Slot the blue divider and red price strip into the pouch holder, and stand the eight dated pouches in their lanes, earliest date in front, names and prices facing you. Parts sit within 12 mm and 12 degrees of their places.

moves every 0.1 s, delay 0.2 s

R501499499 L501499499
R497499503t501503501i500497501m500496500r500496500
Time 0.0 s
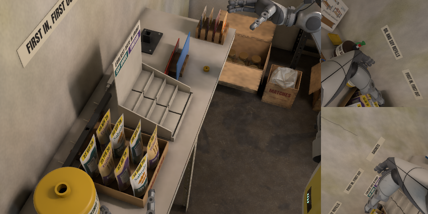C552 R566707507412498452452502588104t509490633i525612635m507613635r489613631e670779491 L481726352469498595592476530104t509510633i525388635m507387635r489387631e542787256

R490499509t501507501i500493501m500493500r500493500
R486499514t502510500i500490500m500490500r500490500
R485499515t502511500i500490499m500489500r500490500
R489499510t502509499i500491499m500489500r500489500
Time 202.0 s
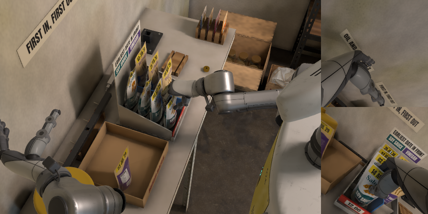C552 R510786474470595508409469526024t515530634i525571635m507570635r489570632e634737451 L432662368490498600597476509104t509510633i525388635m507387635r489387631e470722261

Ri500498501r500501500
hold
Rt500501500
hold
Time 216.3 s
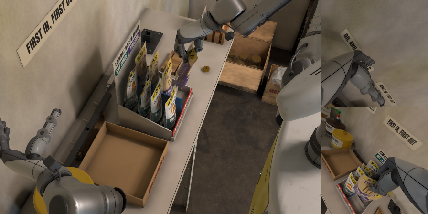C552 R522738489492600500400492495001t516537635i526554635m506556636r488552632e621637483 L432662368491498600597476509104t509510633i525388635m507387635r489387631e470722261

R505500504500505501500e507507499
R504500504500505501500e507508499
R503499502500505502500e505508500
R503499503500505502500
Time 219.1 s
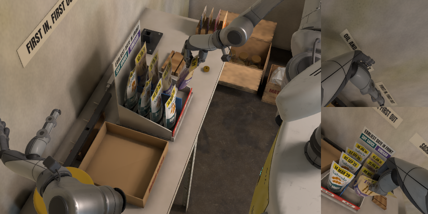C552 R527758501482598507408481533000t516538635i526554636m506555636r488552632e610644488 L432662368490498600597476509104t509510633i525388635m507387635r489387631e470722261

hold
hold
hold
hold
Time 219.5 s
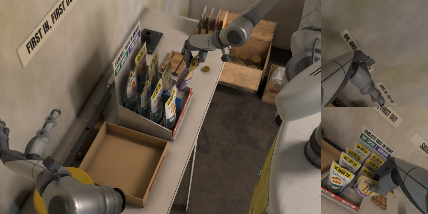C552 R527758501482598507408481533000t516538635i526554636m506555636r488552632e610644488 L432662368490498600597476509104t509510633i525388635m507387635r489387631e470722261

hold
hold
hold
hold
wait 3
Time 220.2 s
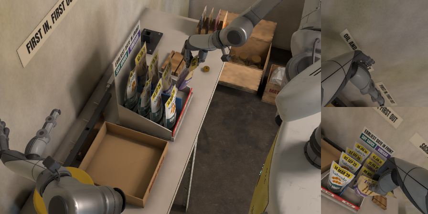C552 R527758501482598507408481533000t516538635i526554636m506556636r488552632e610644488 L432662368490498600597476509104t509510633i525388635m507387635r489387631e470722261

hold
hold
hold
hold
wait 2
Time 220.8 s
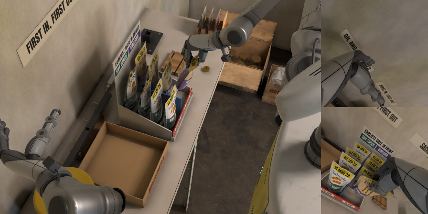C552 R527758501482598507408481533000t516538635i526554636m506556636r488552632e610644488 L432662368490498600597476509104t509510633i525388635m507387635r489387631e470722261

hold
hold
hold
hold
hold
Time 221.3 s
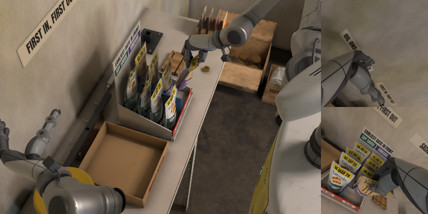C552 R527758501482598507408481533000t516538635i526554636m506555636r488552632e610644488 L432662368490498600597476509104t509510633i525388635m507387635r489387631e470722261

hold
hold
hold
hold
hold
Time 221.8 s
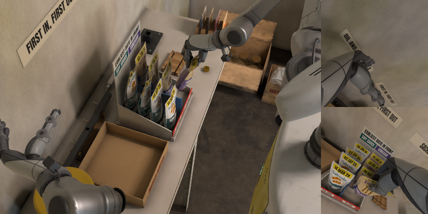C552 R527758501482598507408481533000t516538635i526554636m506556636r488552632e610644488 L432662368490498600597476509104t509510633i525388635m507387635r489387631e470722261

hold
hold
hold
hold
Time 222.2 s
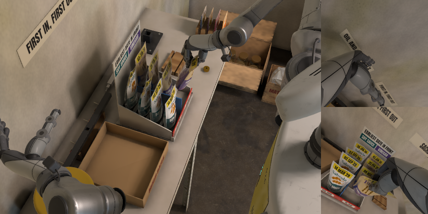C552 R527758501482598507408481533000t516538635i526554636m506556636r488552632e610644488 L432662368490498600597476509104t509510633i525388635m507387635r489387631e470722261

hold
hold
hold
hold
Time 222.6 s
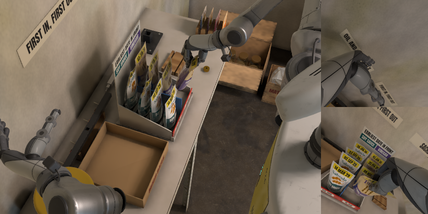C552 R527758501482598507408481533000t516538635i526554636m506555636r488552632e610644488 L432662368490498600597476509104t509510633i525388635m507387635r489387631e470722261

hold
hold
hold
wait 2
Rt501508498
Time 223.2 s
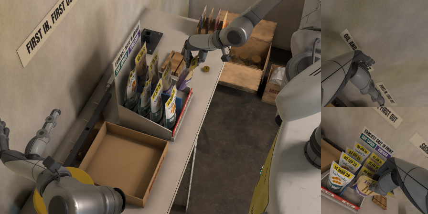C552 R527758501482598507408481533000t516538635i526554636m506555636r488552632e610644488 L432662368490498600597476509104t509510633i525388635m507387635r489387631e470722261

Rt501508498
Rt501508498
Rt501508498
Rt501508498
Rt501508498
Rt501508498
Rt501508498
Rt501508498
Rt501508498
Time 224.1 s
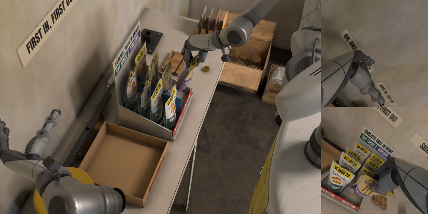C552 R527758501482598507408481533000t517539635i526554636m506556636r488552632e610644488 L432662368490498600597476509104t509510633i525388635m507387635r489387631e470722261

Rt501508498
Rt501508498i498494498
Rt501508498
Rm500496498
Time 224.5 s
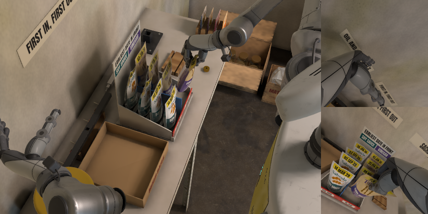C552 R527758501482598507408481533000t517539635i526554636m506555636r488552632e610644488 L432662368490498600597476509104t509510633i525388635m507387635r489387631e470722261

hold
hold
Rt501509497
Rt501509497
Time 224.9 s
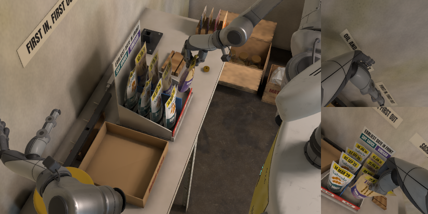C552 R527758501482598507408481533000t517539635i525554636m506555636r488552632e610644488 L432662368490498600597476509104t509510633i525388635m507387635r489387631e470722261

Rt501509497
Rt501509498i498494498
Rt501509498
Rt501509498
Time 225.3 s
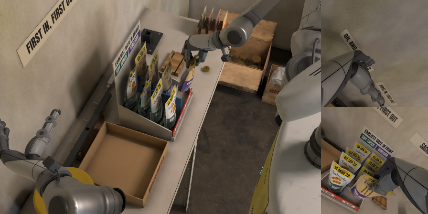C552 R527758501482598507408481533000t517539635i525554636m506555636r488552632e610644488 L432662368490498600597476509104t509510633i525388635m507387635r489387631e470722261

Rt501509497
Rt501509497i499494498
Rt501509497
hold
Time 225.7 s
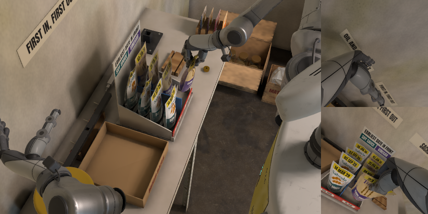C552 R527758501482598507408481533000t517539635i525554636m506555636r488552631e610644488 L432662368490498600597476509104t509510633i525388635m507387635r489387631e470722261

hold
R500500499
R500504499499500499500
R499509499499500497500e487505505
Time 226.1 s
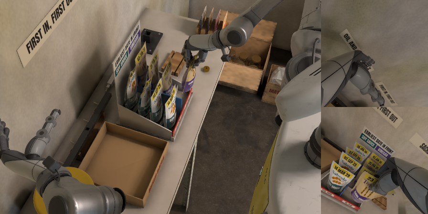C552 R527758501482598507408481533000t516538635i525553635m506555636r488552631e610644488 L432662368490498600597476509104t509510633i525388635m507387635r489387631e470722261

R497513499499500496500e485508506
R497516498498500495500e483510506
R497517499498500495500t501509498e484511506
R497516499499500495500e486512505
